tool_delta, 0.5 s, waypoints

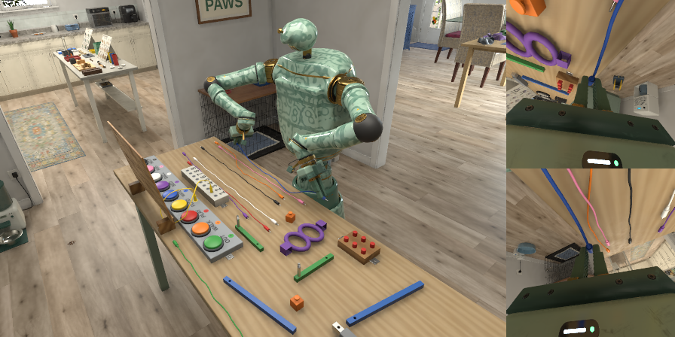R -130 751 1564, -30 80 51, -92 -11 -37, 11. L 215 751 1062, 34 80 -49, 72 12 69, 11. Base. Camera 836, -3 50 86, 100 6 0

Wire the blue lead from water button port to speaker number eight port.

R472528408500540552490 L476471404500539444489 B500500500
